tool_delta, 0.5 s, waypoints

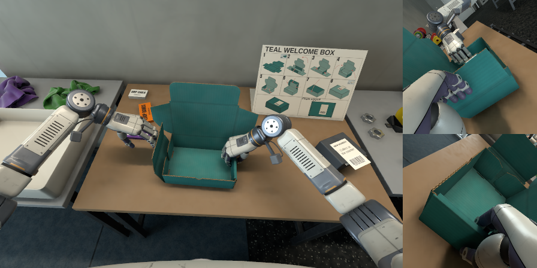R 122 633 358, 0 100 0, -100 0 -2, 4, tips 15 40 124, 21 60 126, 3 59 126, -13 57 120, -27 56 109. L -205 548 383, 23 97 -2, -97 23 8, 70, tips 15 -5 124, 21 -90 125, 4 -89 125, -12 -90 122, -28 -92 108. Base. Head 0 52. Camera 666, 0 79 62, 100 0 0

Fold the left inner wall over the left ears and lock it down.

R500500501500500500496t503517493i499485494m500495498r501499500l500500500 L499429505475501500501t500500500i500500500m500498500r500500500l500500500 B500500500
